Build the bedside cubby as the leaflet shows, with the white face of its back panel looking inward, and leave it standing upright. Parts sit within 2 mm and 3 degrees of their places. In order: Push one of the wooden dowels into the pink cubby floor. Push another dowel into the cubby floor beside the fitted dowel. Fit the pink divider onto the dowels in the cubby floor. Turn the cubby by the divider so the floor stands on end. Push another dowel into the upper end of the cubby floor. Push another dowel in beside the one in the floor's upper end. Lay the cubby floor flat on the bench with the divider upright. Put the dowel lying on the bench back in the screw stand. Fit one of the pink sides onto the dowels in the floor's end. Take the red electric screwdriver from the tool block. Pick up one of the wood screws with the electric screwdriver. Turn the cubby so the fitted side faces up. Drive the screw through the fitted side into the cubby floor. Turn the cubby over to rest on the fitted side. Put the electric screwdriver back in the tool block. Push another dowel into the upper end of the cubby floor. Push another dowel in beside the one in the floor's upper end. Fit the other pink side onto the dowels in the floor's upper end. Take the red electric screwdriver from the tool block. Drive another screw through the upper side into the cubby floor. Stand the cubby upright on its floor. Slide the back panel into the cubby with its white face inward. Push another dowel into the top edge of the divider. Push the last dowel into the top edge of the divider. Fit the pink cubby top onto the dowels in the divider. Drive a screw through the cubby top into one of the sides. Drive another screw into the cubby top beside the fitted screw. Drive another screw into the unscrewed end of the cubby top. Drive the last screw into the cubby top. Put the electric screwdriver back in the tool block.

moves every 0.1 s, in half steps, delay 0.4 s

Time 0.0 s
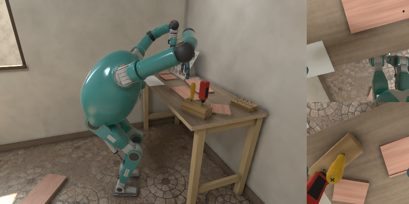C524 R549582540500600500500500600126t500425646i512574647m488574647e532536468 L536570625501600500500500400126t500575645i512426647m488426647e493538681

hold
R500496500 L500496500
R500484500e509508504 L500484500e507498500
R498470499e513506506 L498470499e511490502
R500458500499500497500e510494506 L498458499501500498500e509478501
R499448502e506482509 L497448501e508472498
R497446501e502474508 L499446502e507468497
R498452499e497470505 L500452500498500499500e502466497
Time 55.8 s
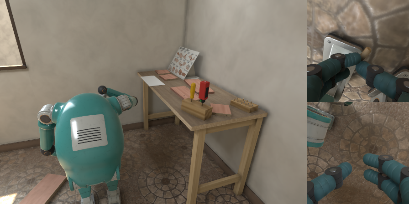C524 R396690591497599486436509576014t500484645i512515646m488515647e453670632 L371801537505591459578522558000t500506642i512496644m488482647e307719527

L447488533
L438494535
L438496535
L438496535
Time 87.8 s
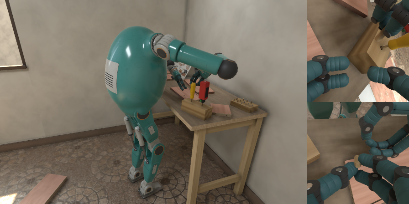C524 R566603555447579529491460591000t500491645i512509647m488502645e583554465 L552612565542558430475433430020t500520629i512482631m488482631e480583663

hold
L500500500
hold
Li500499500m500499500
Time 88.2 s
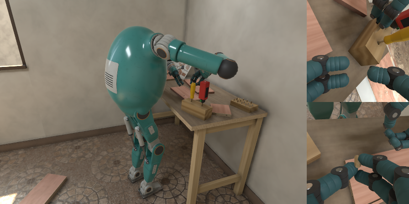C524 R566603555447579529491461591000t500491645i512509647m488502645e583554465 L549607570541558430475433430020t500520629i512482631m488482631e476579668

Lt500506506i500493506m500493506
Lt500522515i500476515m500476515
Lt500542517i500457516m500457516
Lt500544510i500453509m500453509
Lt500531502
Lt500518498i500484498m500484498
Lt500508498
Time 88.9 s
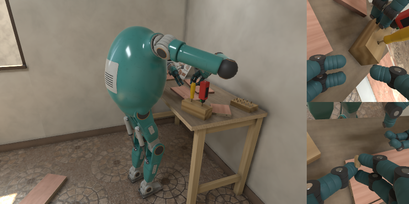C524 R566603555447579529491461591000t500491645i512509647m488502645e583554465 L549607570541558430475433430064t500541644i512459646m488459646e476579668

hold
L496500502500502500500
L477506520500510500500
L456512540500518500500
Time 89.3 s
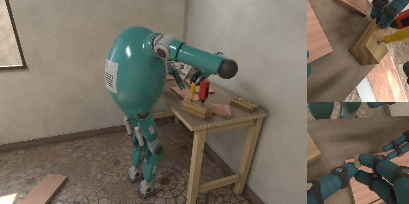C524 R566603555447579529491461591000t500491645i512509647m488502645e583554465 L549607570541558430475433430126t500573646i512427647m488427647e476579668

L442514555500526500500
L432516558499530502500
L437514551497526501500
L443512541498522499500
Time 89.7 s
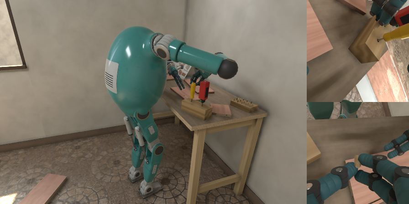C524 R566603555446579529491460591000t500491645i512509647m488502645e583554465 L544608575536558427470433432126t500575645i512426647m488427647e472575672

L454506529501518498500
L466504518500514500500
R502500501 L482502509500508500500
hold
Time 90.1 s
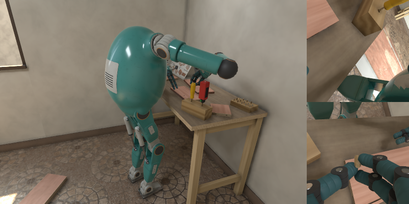C524 R566603555446579529491461591000t500491645i512509647m488502645e583554465 L531611585523557421459433439126t500575645i512426647m488427647e459569679

L500500500
hold
R499500502501498498500i500492497m500498500
R495506511502488494500
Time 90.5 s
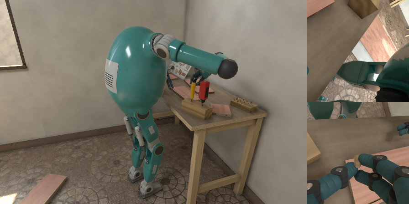C524 R566603555447579529491461591000t500491645i512509647m488502645e583555465 L525612588517557420453433442126t500575645i512426647m488427647e456567680

R493514522503476488500
R491520535503464481500 L500500500
R488526543504456476500
R488528547505454475500
R487528549506452473500
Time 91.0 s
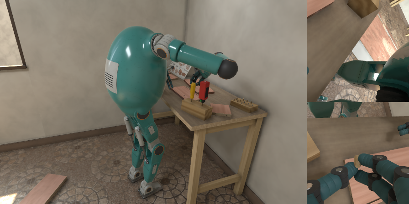C524 R565605558448582525481460590000t500491645i512508647m488502645e585557469 L525612588517557420453433442126t500575645i512426647m488427647e456568680

R485528548506452473500
R486528546505452475500
R486526546505452475500
R486526546506452473500
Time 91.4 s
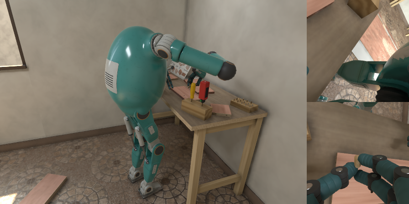C524 R563610566456589513449463578000t500491645i512508647m488502645e589562486 L525612588517558420453433442126t500575645i512426647m488427647e456568680

R486528546506452473500
R485528543505454475500
R486524539505458479500
R489520534505466482500
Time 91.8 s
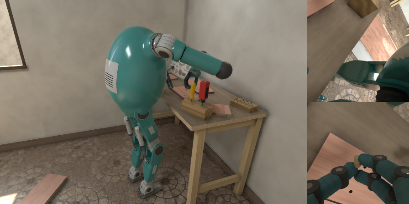C524 R560617576471596504418474551000t500491645i512508647m488502645e591565503 L525612588517558420453433442126t500575645i512426647m488427647e456568680

R492516526503474485500
R492512519502480489500
R496506509502488494500
hold
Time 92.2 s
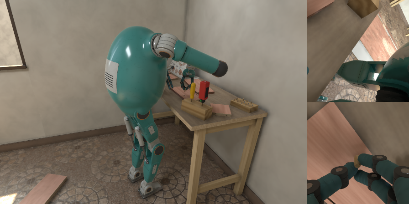C524 R557622585488599501403488520000t500491645i512508647m488502645e590566516 L525612588517558420453433442126t500575645i512426647m488427647e456568680

R500500500
hold
hold
R499510497
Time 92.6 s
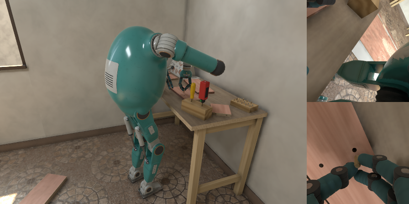C524 R556624589495600501400495507000t500491645i512508647m488502645e590566519 L525612588517557420453433442126t500575645i512426647m488427647e456568680

R502522494498500499500
R502522494
R501516498
R500510500
R500504500
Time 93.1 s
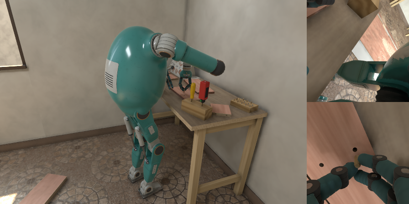C524 R556627588495600501400495507000t500491645i512508647m488502645e589567519 L525612588517557420453433442126t500575645i512426647m488427647e456568680

hold
hold
hold
hold
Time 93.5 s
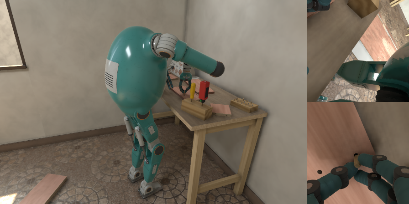C524 R557629588496600501400496507000t500491645i512508647m488502645e589568519 L525612588517557420453433442126t500575645i512426647m488427647e456568680

R501502498498500499500
R501506498
R500510500
R500510500
R500508500
R500508500
R500508500i500491496m500498499
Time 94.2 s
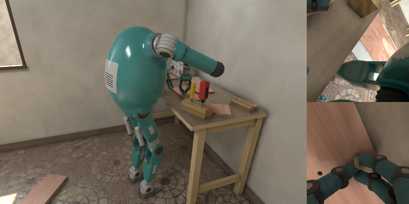C524 R557630588496600500400496507000t500491645i512508647m488502645e589569519 L525612588517557420453433442126t500575645i512426647m488427647e456568680

Rt500506497i500490495m500497498
R501502498t500508497i500489495m500496498
Rt500510496i500489495m500495498
R501502498t500511495i500488494m500495497
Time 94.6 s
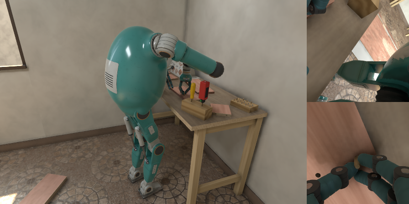C524 R557632588496600500400496507000t500491645i512508647m488502645e588569519 L525612588517557420453433442126t500575645i512426647m488427647e456568680

Rt500512495i500487494m500494497
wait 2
Rt500506497i500493497m500497498
Rt500499500i500499500m500501500
Rt500498500i500501500m500502500
Rt500497500i500503500m500503500
Rt500497500i500504500m500504500
Rt500494500i500506500m500510501
Ri500504500m500510502
Rt500497500m500509502
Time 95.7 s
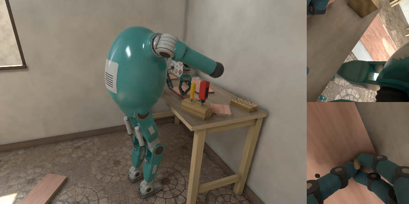C524 R557632588496600500400496507000t500489645i512509647m488501644e588570519 L525612588517557420453433442126t500575645i512426647m488427647e456568680

Ri500501500
Rm500503501
hold
Rm500502500
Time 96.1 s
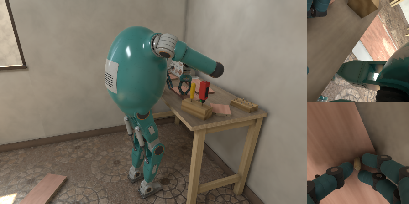C524 R557632588496600500400496507012t500484645i512514646m488511646e588570519 L525612588517557420453433442126t500575645i512426647m488427647e456568680

hold
Rm500501500
hold
R498492499
R496474499
R489468498501500498500
R480478494502500494500
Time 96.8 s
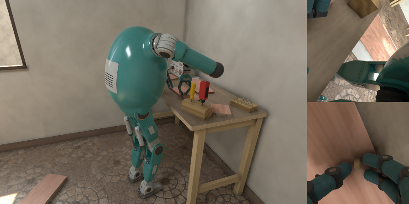C524 R557632588496600500400496507014t500484645i512515647m488515646e588570519 L525612588517557420453433442126t500575645i512426647m488427647e456568680

R480494491
R489506495499500497500
R497514498
R500516500
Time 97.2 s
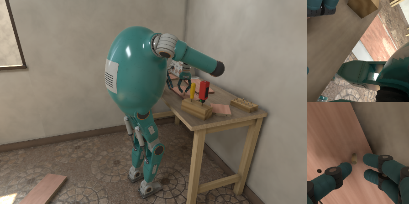C524 R554627587499600501400499507014t500484645i512515647m488515646e589568519 L525612588517557420453433442126t500575645i512426647m488427647e456567680

R500520500t500500501
R499524502
R497526501
R496530499t500498502
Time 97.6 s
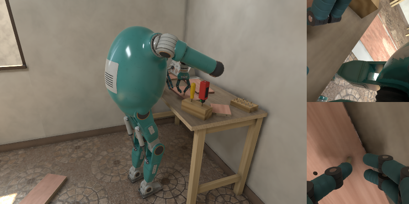C524 R553628586500600501400500507013t500484645i512515647m488515646e588569520 L525612588517558420453433442126t500575645i512426647m488427647e456567680

R496530499t500497502
Rt500496503
Rt500495504
Rt500494505
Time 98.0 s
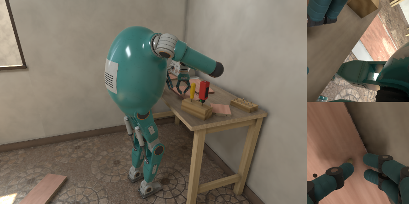C524 R554630586501600501400501508011t500487643i512515647m488515646e588569520 L525612588517557420453433442126t500575645i512426647m488427647e456568680

Rt500493505
R494512501
R497488501499500504500t500492505
R515468496499504502500t500493504
R545458487500510500500t500497501
R572468479500516500500t500503498
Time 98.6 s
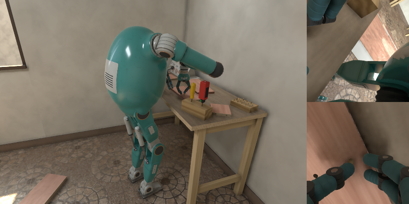C524 R553630586501600501400501507012t500486645i512515647m488515646e588569520 L525612588516557420453433442126t500575645i512426647m488427647e456568680

R595486470499520502500
R607496466497522501500t500503498
R612498467499524502500
R611498468499524502500
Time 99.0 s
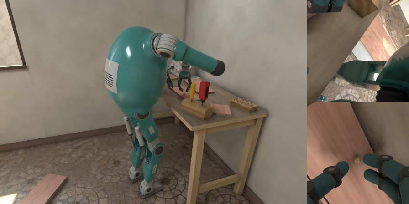C524 R560623585501600500401501513018t500480648i512515647m488515646e591564515 L525612589517558420453433442126t500575645i512426647m488427647e456567680

R610500465499524502500
R608498464500524500500
R608498464500524500500
R610498465500524500500
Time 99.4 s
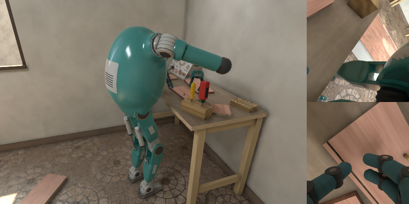C524 R587622576500600498405500532014t500483646i512515647m488515646e593559503 L525612588517558420453433442126t500575645i512426647m488427647e456567680

R611498464500524500500
R608498464501522498500
R606498465501522498500
R599498468501522498500
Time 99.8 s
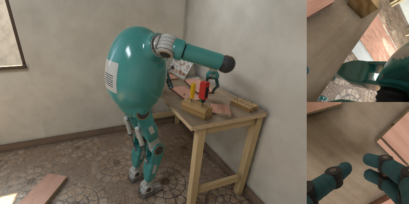C524 R611622568499600498413500549014t500483646i512515647m488515646e594555497 L525612588517558420453433442126t500575645i512426647m488427647e456567680

R587498471502520497500
R570498475502516497500
R552500480499512497500
R534500489499508497500
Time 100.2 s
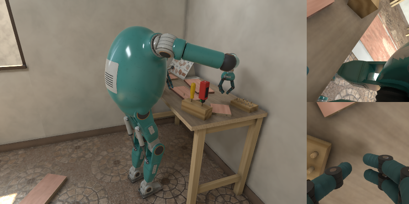C524 R634621561498600499422499563014t500483646i512515647m488515646e595553499 L525612588517558420453433442126t500575645i512426647m488427647e456567680

R514500497
R503500499500500500500
hold
hold
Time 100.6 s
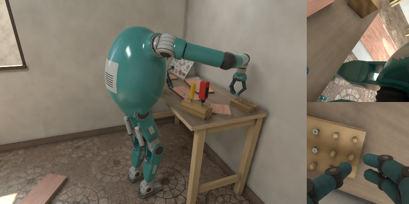C524 R646621557499600500428500570014t500483646i512515647m488515646e595553503 L525612588517558420453433442126t500575645i512426647m488427647e456567680

hold
R501524498
R501546498500498500500
R500546500
